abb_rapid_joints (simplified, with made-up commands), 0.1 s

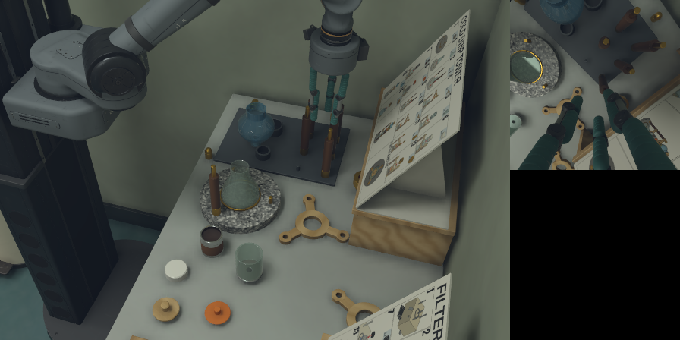R joints 22 -56 46 78 -18 66 16, 568 191 980, -1 -1 -100, 0 100 -1, 38. Torso joints 826. Camera 726 -842 1852, -21 67 -72, 95 30 0
MoveAbsJ [21.6,-55.9,45.9,78.4,-17.9,66.4,16.2], v10, fine, tool0;
g_MoveTo 37.7;
Set_torso [826.0];

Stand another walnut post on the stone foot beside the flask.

MoveAbsJ [20.2,-54.6,50.2,75.8,-17.1,63.2,17.4], v300, fine, tool0;
